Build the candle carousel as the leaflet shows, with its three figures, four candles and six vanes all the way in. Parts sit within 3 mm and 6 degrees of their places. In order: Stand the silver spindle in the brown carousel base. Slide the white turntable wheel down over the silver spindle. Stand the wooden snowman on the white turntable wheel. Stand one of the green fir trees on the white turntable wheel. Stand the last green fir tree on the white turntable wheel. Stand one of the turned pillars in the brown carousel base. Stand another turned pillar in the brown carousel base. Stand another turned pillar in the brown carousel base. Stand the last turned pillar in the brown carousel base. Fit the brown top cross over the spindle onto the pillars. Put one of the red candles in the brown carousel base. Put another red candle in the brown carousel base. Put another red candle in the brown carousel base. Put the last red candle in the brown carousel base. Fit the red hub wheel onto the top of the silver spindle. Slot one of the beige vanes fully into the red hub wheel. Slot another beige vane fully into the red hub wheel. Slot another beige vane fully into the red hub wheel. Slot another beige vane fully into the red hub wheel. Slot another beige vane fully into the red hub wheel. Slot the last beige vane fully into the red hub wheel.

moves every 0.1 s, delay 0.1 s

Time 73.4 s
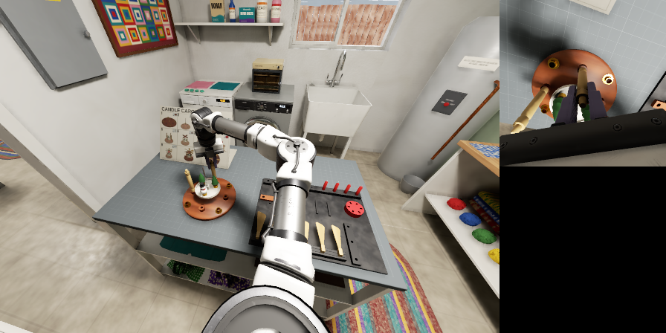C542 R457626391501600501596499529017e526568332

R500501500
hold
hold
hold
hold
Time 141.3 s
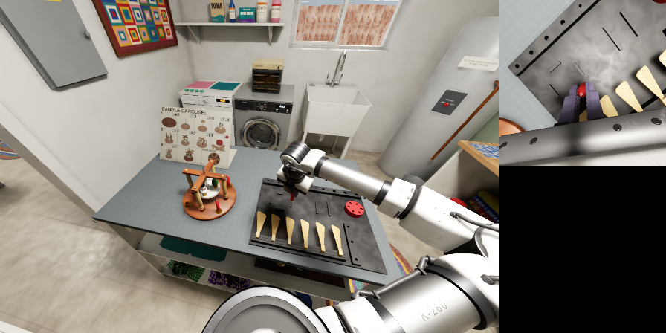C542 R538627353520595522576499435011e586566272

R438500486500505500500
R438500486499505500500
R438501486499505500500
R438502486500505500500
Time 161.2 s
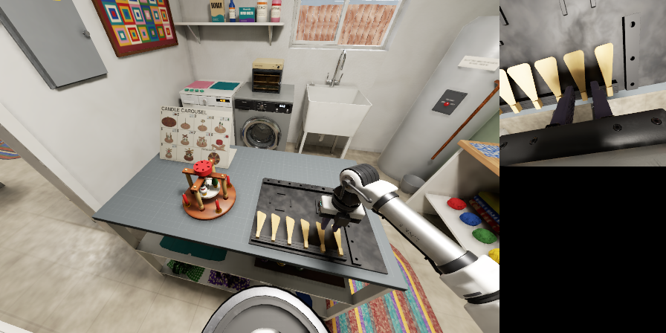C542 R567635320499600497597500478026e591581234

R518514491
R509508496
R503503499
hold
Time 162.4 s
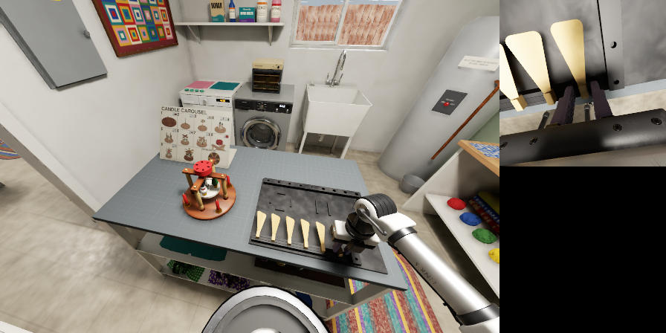C542 R575647307500600497597500478026e587586220

hold
hold
R500500500500500500474
hold
hold
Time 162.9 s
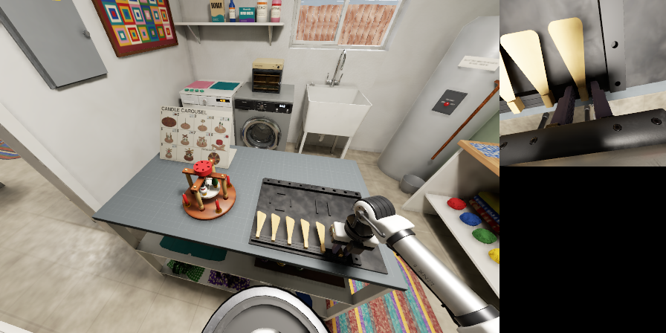C542 R575649307499600497597500478026e587587220

hold
hold
hold
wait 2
R500492500
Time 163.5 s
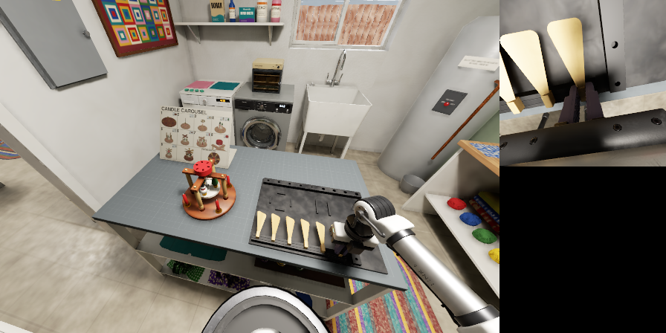C542 R575649307500600497597500478011e587587220

R500483500e500496500
R498475501500497500500
R495473502500492500500
R483471507500486500500
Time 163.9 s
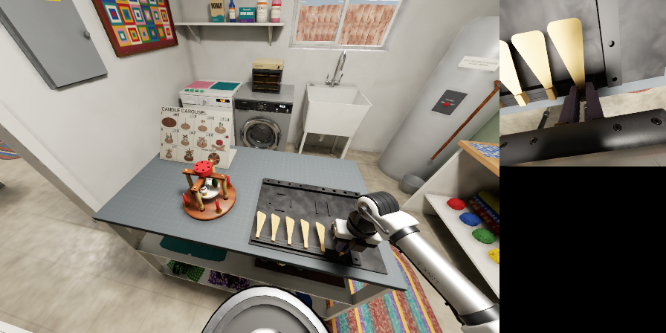C542 R574643307500600497598500479011e587586220

R470470514500480500500
R457472519500475500500
R449475522500472500500
R445478524500469500500
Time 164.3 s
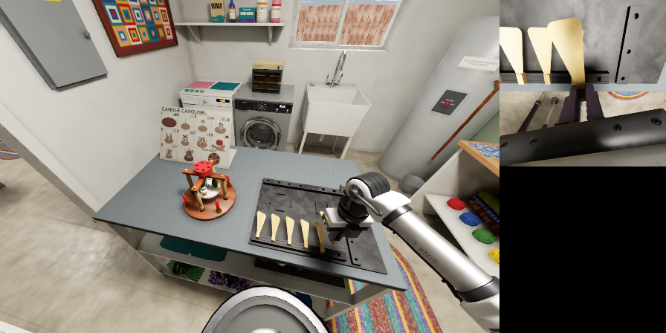C542 R563631313501600497600499506011e590579228

R444479525500468501500
R444480524501467501500
R444480524501466501500e495493560
R444480524500465501500
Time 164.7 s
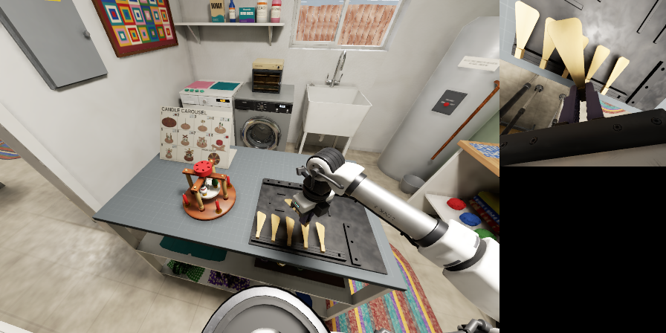C542 R540622323502600498587499549011e591573251

R444480525500464501500
R444481525500463501500
R444481525501463501500e473481559
R444481525501464501500e468474554
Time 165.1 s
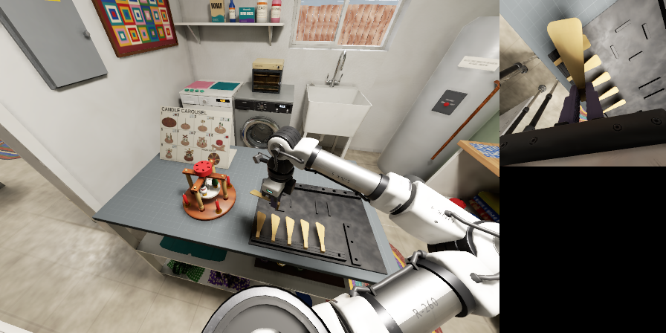C542 R517614333502600498551500586011e585569278

R444480525501465501500e464479552
R444481525500465501500
R444481525500465501500
R444481525501466501500
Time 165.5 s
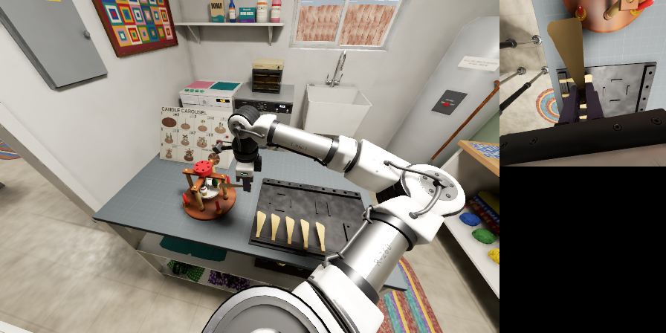C542 R493605344502600499501501600011e570561301

R443482526501468500500
R443484526500470500500
R444488526500471500500
R447495525501474501500
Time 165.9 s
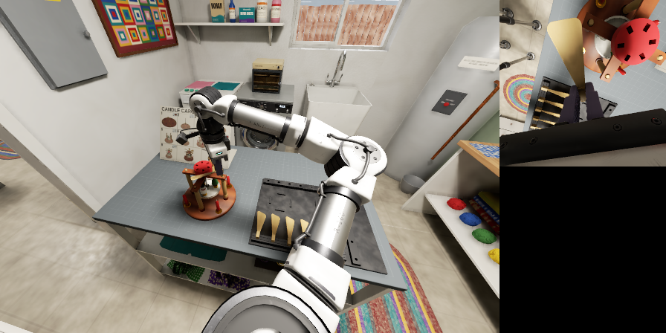C542 R470598355501600499456501590011e549558319

R452502524501478501500
R465507519501485501500
R478508513501491500500
R491506507501496500500
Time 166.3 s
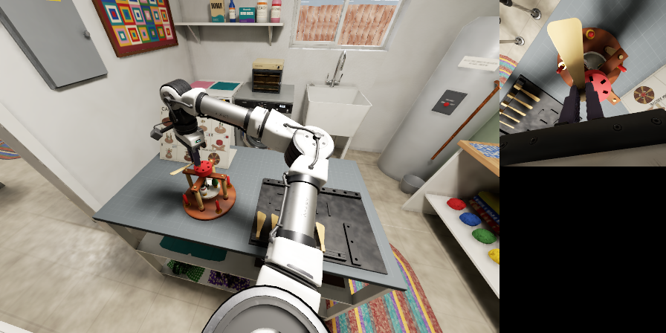C542 R450597364501600499430501571011e530559329

R497502502
hold
hold
hold
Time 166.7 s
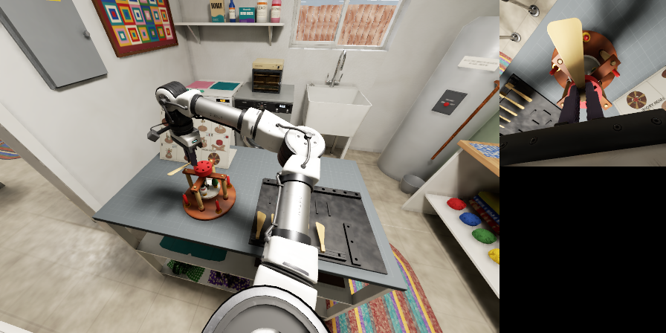C542 R448599366501600500427500568011e527560330

hold
R501501500
R501503500500500501500
R501505499
R502505499500500501500
R501505499
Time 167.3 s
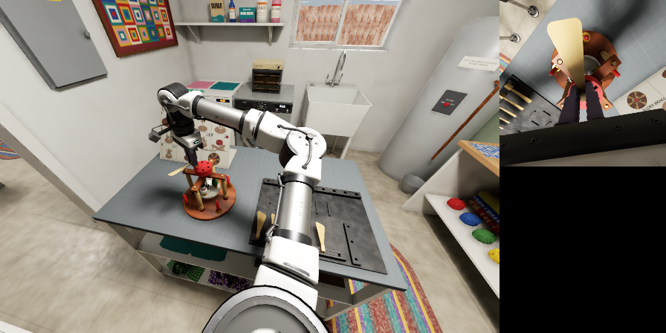C542 R448600366500600500427500569011e528560330

R501505500
R500505500
R500505500
R500505499
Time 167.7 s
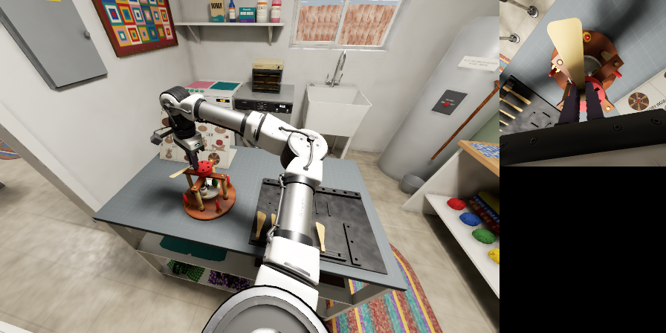C542 R448602366500600500427500569011e529562330

R500505500
R500505500
R500505500
R500506500
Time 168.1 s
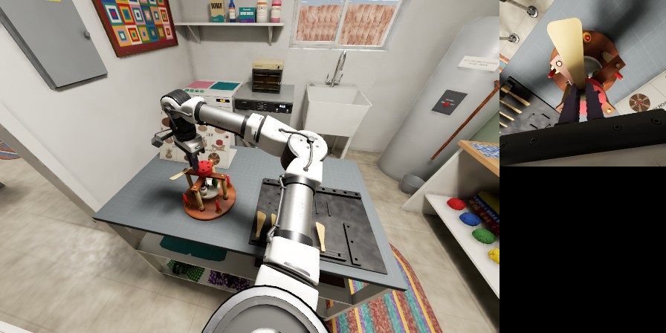C542 R448604366500600500427499569011e530563330

R500506500
R500504500
hold
R500501500501500500510
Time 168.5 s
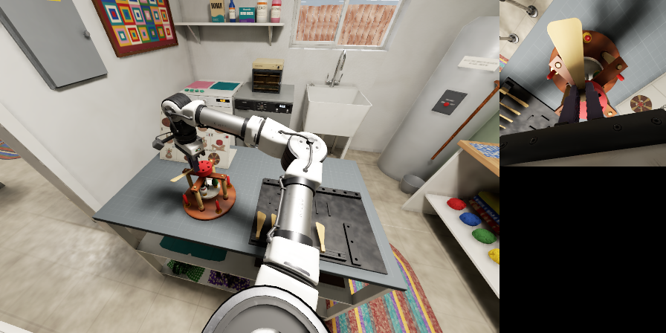C542 R448606366500600500427500569011e530563330

R500501500500500500508
hold
hold
hold
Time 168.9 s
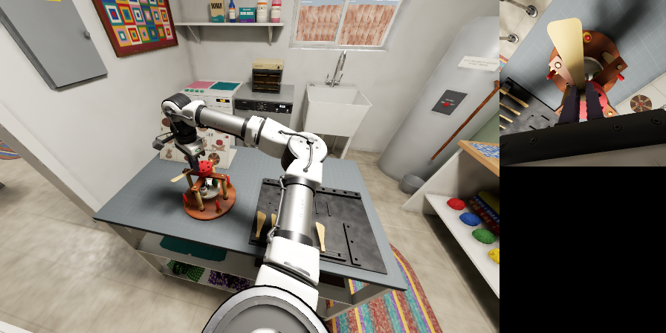C542 R448606366500600501427499569013e530564330

hold
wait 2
R501488500
R502477499500499500500
R508474497500498500500
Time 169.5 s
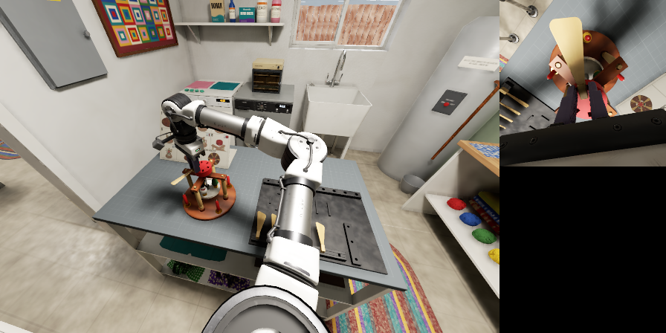C542 R448605366500600500427500569019e530563330

R516480493500497500500
R530489487500495500500e530485484
R541498482500494501503e542489478
R550507479500494500500e550500474
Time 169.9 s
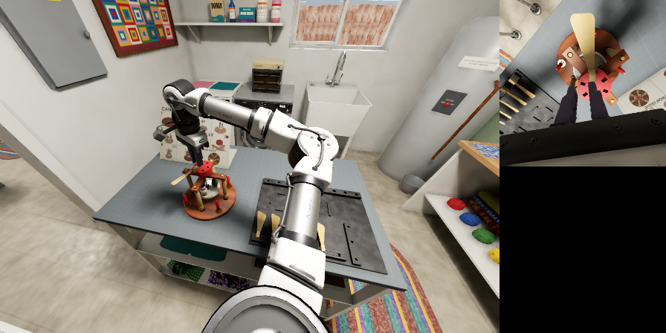C542 R455597362499600501424499565019e536558326

R553515477499494500500
R554520477499493500500
R554521477499492500500
R554522477499492500500
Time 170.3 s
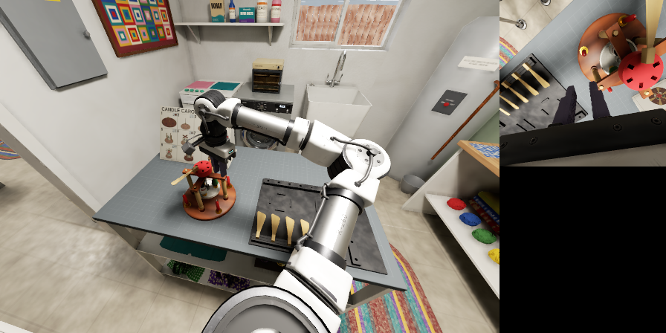C542 R476602353499600501418499558022e557561314

R554523477499492500500
R554523477499493500503e540516453
R554522477499493500500e536504447
R553522477499492500500e532505445
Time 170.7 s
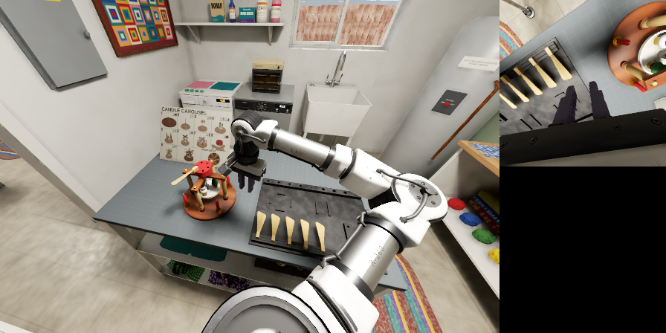C542 R499611344499600500412499548022e575569297

R553522477499492499504e528514446
R553523478499492500500
R553523478499493500500
R553523478500493500500
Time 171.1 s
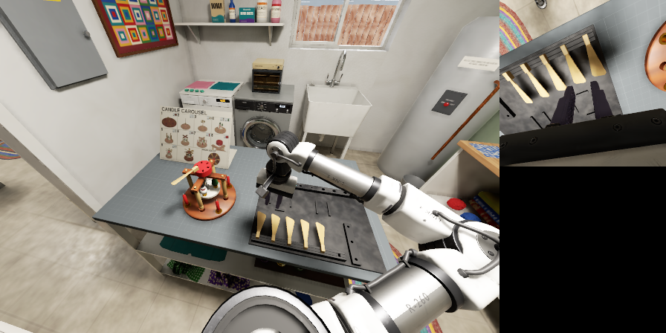C542 R521621334499600498407499538026e587574273

R553523477500493499500
R553524478499494499500
R551525478499494499500
R547525480500495499500
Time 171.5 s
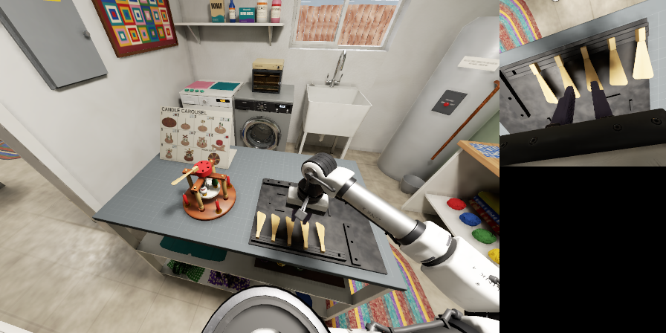C542 R543630324499600497404499529026e591583250

R541524482500496499500
R530520486
R519515491500498500500
R509508496500499500500
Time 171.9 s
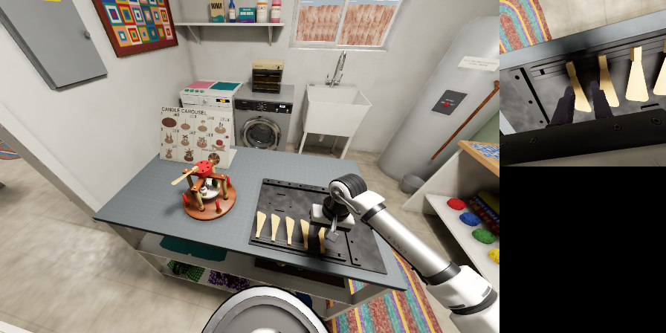C542 R560640316499600497403500523026e590588233

hold
R500500500
hold
R500500499
R499503495
